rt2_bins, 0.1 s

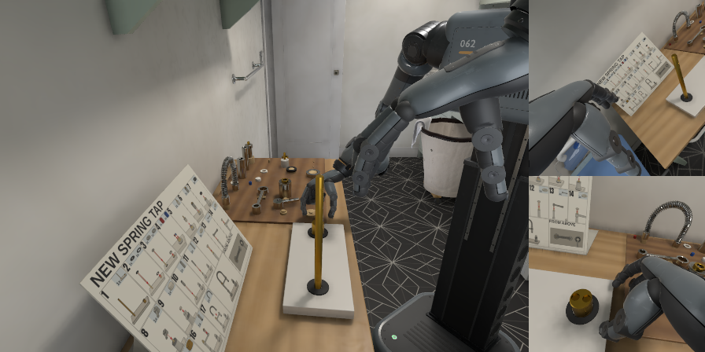R 445 -243 64, 36 31 -88, 60 -80 -3, 40, tips 17 7 123, 27 83 125, 6 44 74, -13 40 66. L 698 213 421, 1 0 -100, -57 82 -1, 96, tips 17 13 122, 29 -106 123, 6 -107 125, -18 -107 121. Base. Camera 983 375 570, -46 -78 -42, -85 53 -6

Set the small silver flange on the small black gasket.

0 122 121 128 126 129 115 142 128 128 128 128 128 128 128 128 128 128 128 128 128 128 128 128 128 128 0 128 128 128 128 128 128 128 128 128 128 128 128 128 128 128
